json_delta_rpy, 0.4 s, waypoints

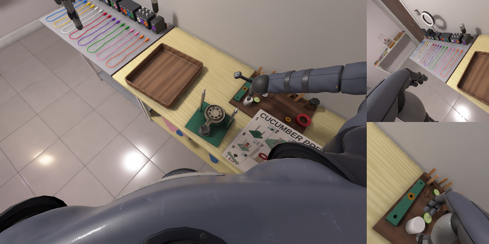R 471 -448 98, -4 -4 -100, 68 -73 0, 45, tips 15 16 125, 24 76 125, 6 76 125, -10 40 65, -21 39 59. L 560 170 524, 1 0 -100, -97 -26 0, 96, tips 15 12 123, 21 -106 124, 4 -106 125, -13 -107 122, -28 -104 102. Base. Head -12 66. Camera 108 -12 753, 40 -8 -91, -21 -98 0

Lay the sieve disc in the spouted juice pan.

{"right": {"position": {"x": 27.2, "y": -113.7, "z": -27.1}, "rotation": {"roll": 1.6, "pitch": -2.0, "yaw": -0.6}, "grip": 0.49, "thumb": {"thumb_x": -0.1, "thumb_y": -0.6, "thumb_z": -0.1}, "index": {"index_x": 0.0, "index_y": 2.7, "index_z": 0.0}, "middle": {"middle_x": 0.0, "middle_y": 1.8, "middle_z": 0.5}, "ring": {"ring_x": 0.0, "ring_y": 0.0, "ring_z": 1.0}, "little": {"little_x": 0.1, "little_y": 0.0, "little_z": 1.1}}, "left": {"position": {"x": 0.2, "y": -0.1, "z": 0.3}}}
